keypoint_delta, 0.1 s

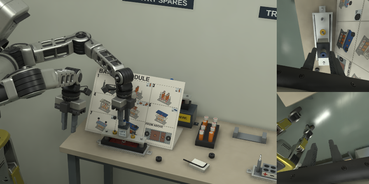R -244 882 1390, -8 98 -15, 88 0 -47, 32. L -37 941 1550, 0 100 0, 57 0 82, 32. Base. Camera 1078, 1 46 89, 100 -3 0

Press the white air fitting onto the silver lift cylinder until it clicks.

R500500500 L501499501499500500499500500 B500500500
